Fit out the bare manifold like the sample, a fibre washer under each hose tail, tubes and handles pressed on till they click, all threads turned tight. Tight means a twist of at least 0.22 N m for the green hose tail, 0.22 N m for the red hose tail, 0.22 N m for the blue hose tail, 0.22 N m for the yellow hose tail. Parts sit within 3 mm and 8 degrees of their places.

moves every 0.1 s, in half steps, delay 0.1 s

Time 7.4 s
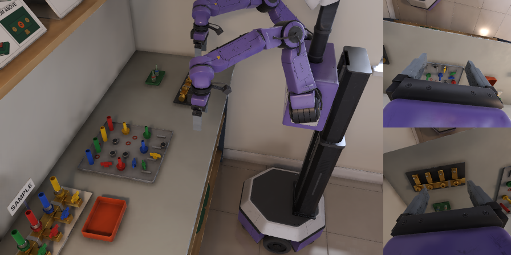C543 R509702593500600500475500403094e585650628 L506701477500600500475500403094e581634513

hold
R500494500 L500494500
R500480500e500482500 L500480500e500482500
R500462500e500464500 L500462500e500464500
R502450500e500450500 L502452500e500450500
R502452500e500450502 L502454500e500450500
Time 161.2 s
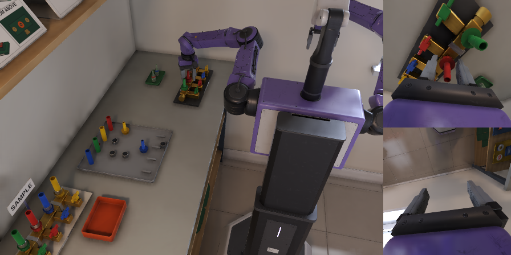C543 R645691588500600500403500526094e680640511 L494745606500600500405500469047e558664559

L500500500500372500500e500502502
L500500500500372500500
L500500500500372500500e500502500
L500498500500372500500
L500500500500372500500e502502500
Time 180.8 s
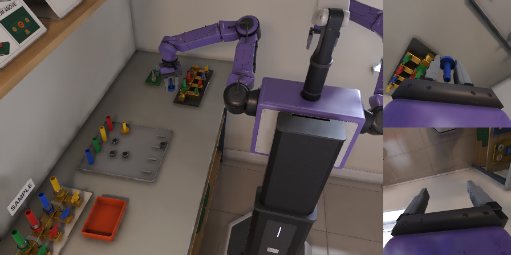C543 R645691588500600500403500526094e680639511 L475728567499600499404499474035e554650553

L550492621500478498500e515512503
L550494621502478500500e507512505
L550496621502476500500e502514508
L547498619502476500500e496518511
L547502619502478500500e485522517
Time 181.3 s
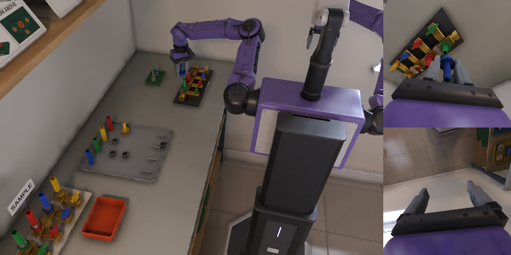C543 R645691588500600500403500526094e680640511 L487726595499600499410499456035e558653554

L547510615502478500500e479528520
L543516608502480500500e474530521
L536524591502482500500e474534521
L527530568502486500500e477532519
L516536542e487530515
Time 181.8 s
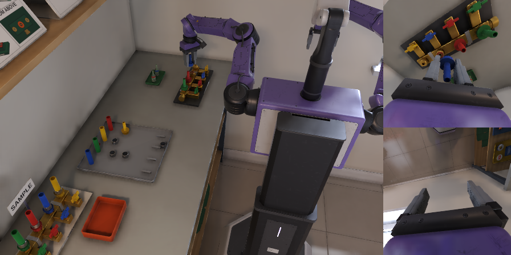C543 R645691588500600500403500526094e680639511 L497729619499600498419498442035e554659558

L508536521e494524511
L501530506e497516507
L498520500e499510504
Le498506502
L500502500
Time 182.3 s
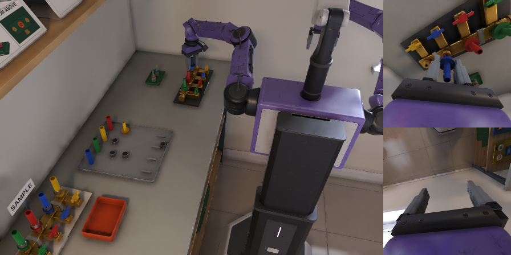C543 R645691588500600500403500526094e680639511 L498736623499600499420499440035e552665561

hold
hold
hold
L500510498502500498500
L502520498
L502526498
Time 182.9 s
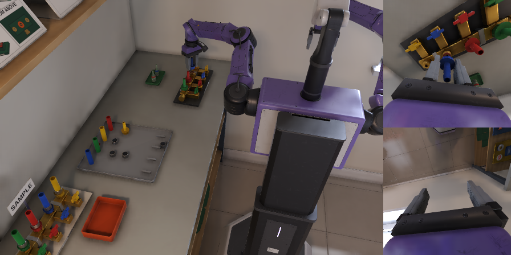C543 R645691588500600500403500526094e680640511 L498737623500600500420500440035e552665561

L502524500
L500522500
L500520500
L500516500
L500514500
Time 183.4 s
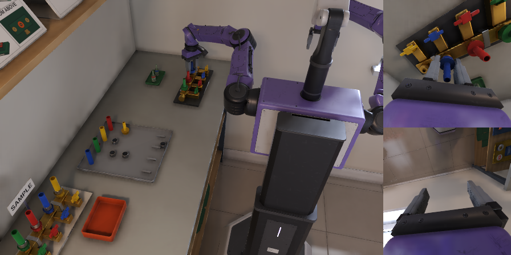C543 R645691588500600500403500526094e680640511 L498743623501600500420500440035e552667562

L500512500
L500510500
hold
hold
hold
L500504500500542500500e506504499
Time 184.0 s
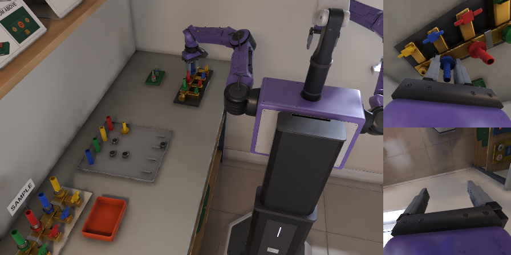C543 R645691587500600500403500526094e680640511 L498745623500600500420500440035e552668562

L500504500500586500500
L500504500500616500500e500504502
L500504500502620500500
L500504500502622500500e502500500
L500502500500622500500
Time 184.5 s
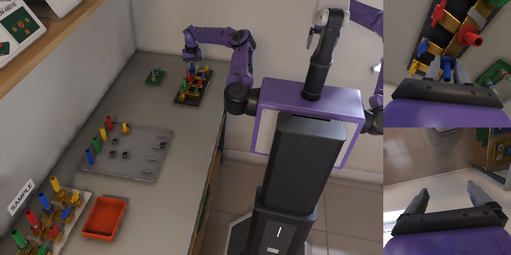C543 R645691587500600500403500526094e680639511 L498745623500600500400500499035e552669562

L500502500500622500500e502502500
L500502500500620500500
L500502500500620500500e502506502
L500502500500620500500
L500502500500620500500
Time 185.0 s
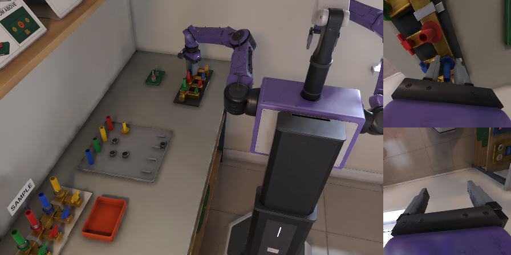C543 R645691587500600500403500526094e680639511 L498745623501600500443500582035e552668562

L500502500500620500500e500500500
L500502498500620500500
L500502498502620500500e500502502
L500502498502620500500
L500502498502614500500
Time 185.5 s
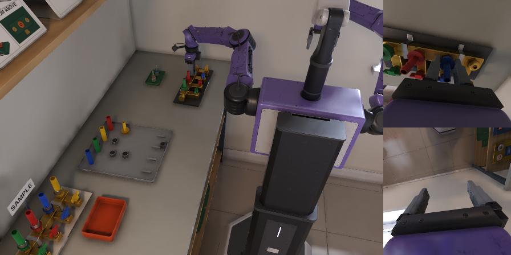C543 R645691588500600500403500526094e680639511 L498745623500600500536500593035e552668562

L500502498500578500500e500500500
hold
hold
hold
L500502498500500500512
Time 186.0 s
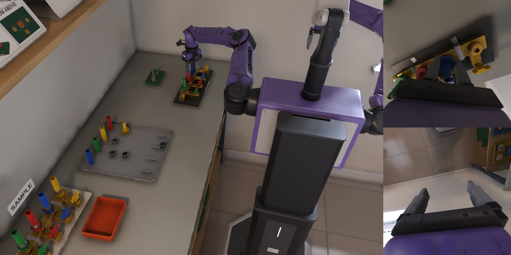C543 R645691588500600500403500526094e680640511 L498745623500600500579500561035e552668562

L500502498500492500500
L500502498500454500500
L502498500502410500500e504502501
L502498500500382500500
L502498500500374500500
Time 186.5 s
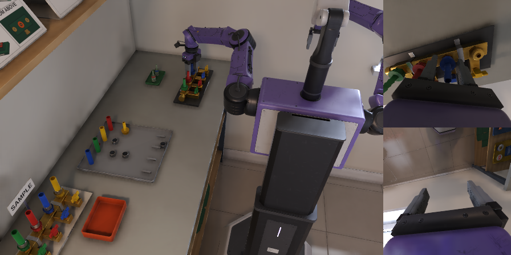C543 R645691588500600500403500526094e680640511 L498745623500600500560500580047e552668562

L500500500500374500500e500500500
L500500500500374500500
L500500500500374498500e500506502
L500500500500374498500
L500500500500374500500e502506502
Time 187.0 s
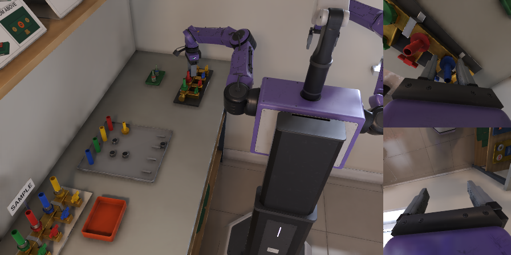C543 R645691588500600500403500526094e680639511 L498745623500600500463500593047e552668562

L500500500500374500500
L500500500500374500500e500504502
L500498500500372500500
L500498500500372500500e502504502
L500498500500374498500
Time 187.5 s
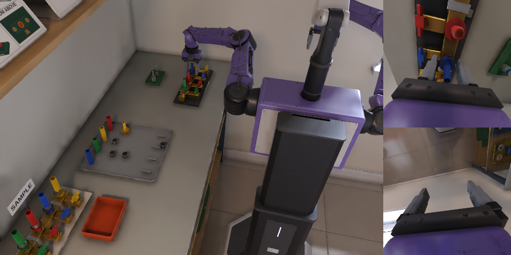C543 R645691588500600500403500526094e680640511 L498745623500600500401500516047e552669562

L500500498500374498500
L500500500500374498500e498502500
L500500500500374500500
L500500500498374500500
L500500500500374500500e500502502
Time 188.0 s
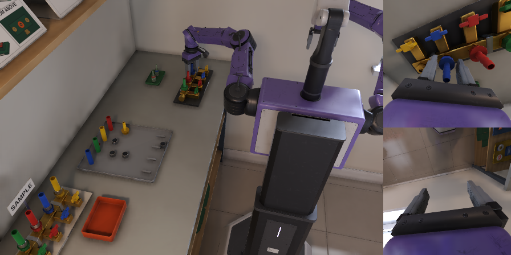C543 R645691588500600500403500526094e680640511 L498745623500600500435501424047e552669562

L500500500500374500500
L500500500500374500500e504506501
L500500500500372500500
L500500500500372500500
L500500500500374500500e500500500
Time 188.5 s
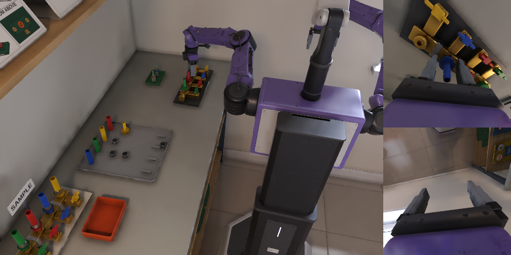C543 R645691588500600500403500526094e680639511 L498745623500600500532500405047e552669562

L500498500500374500500
L500498500500382500500e500504502
L502498500500420500500
L500500500500462500500
hold
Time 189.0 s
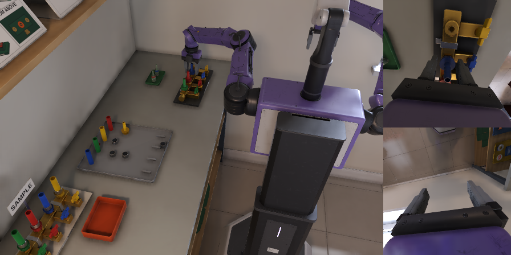C543 R645691588500600500403500526094e680640511 L498745623500600500595500470047e552669562

L500500500500498500460
L500500498500500500460
L502500498500502500460
L500500498500502500490
L500500498500508500490
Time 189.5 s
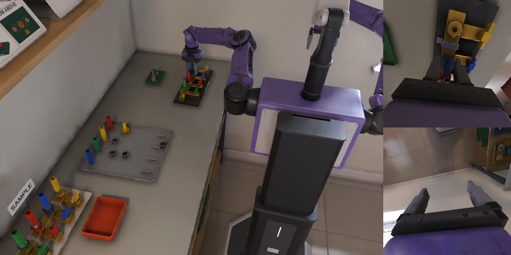C543 R645691588500600500403500526094e680639511 L498745623500600500597500474035e552669562

L500500498500546500490
L500500500500588500500e500502500
L500500500500618500500
L500500500500626500500e502502500
L500500498500626500500
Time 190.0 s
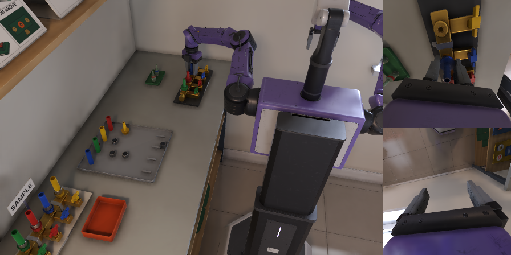C543 R645691588500600500403500526094e680640511 L498745623500600500574500433035e552669562

L500500498500626500500e504502499
L500500498500626500500
L500500498500628500500e500502500
L500500498500628500500
L500498498500626500500e500500500
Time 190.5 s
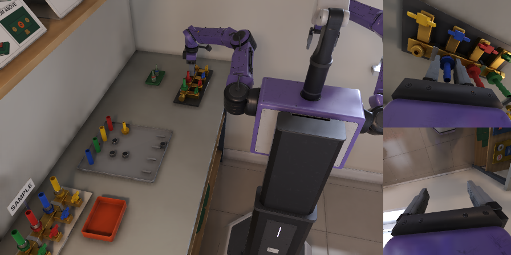C543 R645691588500600500403500526094e680640511 L498745623500600500481500402035e552669562

L500498498500626500500
L500498498500626500500e502500500
L500498498500628500500
L500498498500628500500e498502502
L500498498500626500500
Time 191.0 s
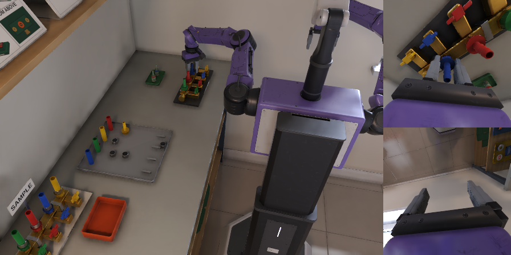C543 R645691588500600500403500526094e680640511 L498745623500600500406500466035e552669562

L500498498500626500500e498502502
L500498498500626500500
L500498498500628500500e498502502
L500498498500628500500
L500498498500626500500e500500500
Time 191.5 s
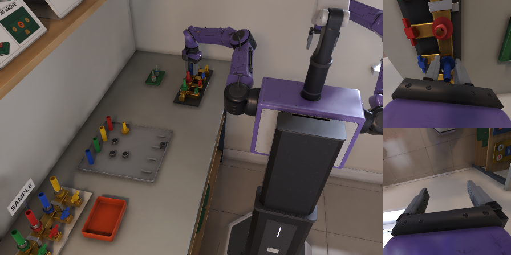C543 R645691588500600500403500526094e680640511 L498745623500600500422500563035e552668562

L500498498500626500500
L500498498500626500500e500500500
L500498498500628500500
L500498498500628500500e502502500
L500498498500626500500
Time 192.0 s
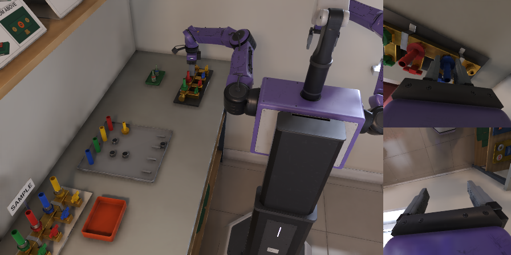C543 R645691588500600500403500526094e680640511 L498745623500600500514500599035e552668562

L500496498500618500500e502500500
L500496498500580500500
L500496498500538500500
hold
L500496498500502500500
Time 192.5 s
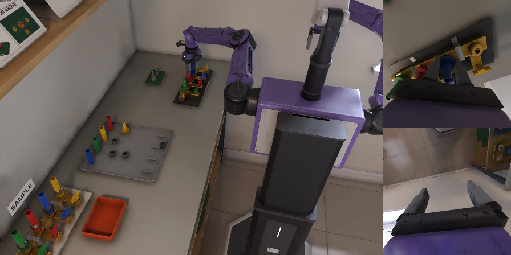C543 R645691588500600500403500526094e680639511 L498746623500600500579500562035e552668562

hold
hold
L500496498500500500512
hold
hold
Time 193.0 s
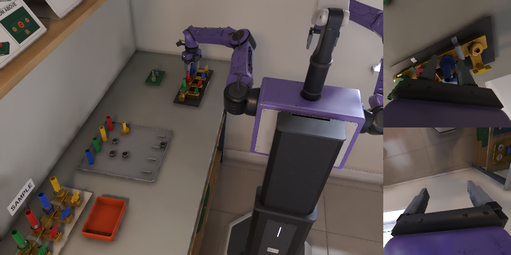C543 R645691588500600500403500526094e680639511 L498745623500600500579500561047e552668562

hold
L500502502500492500500
L500502502500454500500
L500500500500412500500e502502500
L502498500500384500500
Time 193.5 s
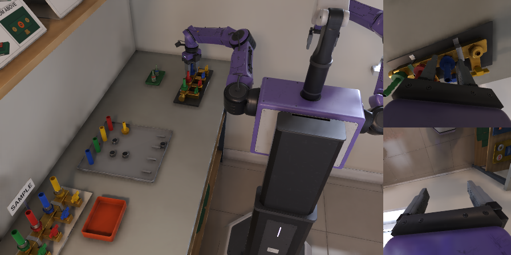C543 R645691588500600500403500526094e680639511 L498745623500600500567500574047e551668562

L502498498500374500500e504504501
L500500500500372500500
L500500500500372500500
L500500500500374500500e500500500
L500500500500374498500
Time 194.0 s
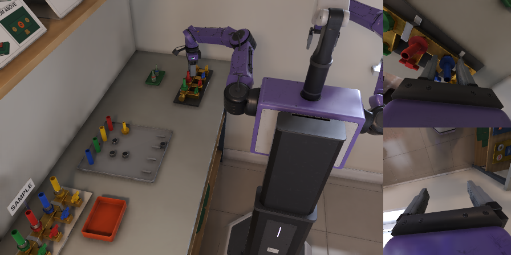C543 R645691588500600500403500526094e680639511 L498745623500600500473500596047e552668562

L500500498500374498500e502506502
L500500500500374500500
L500500500498374500500
L500500500500372500500e502502500
L500498500500372500500
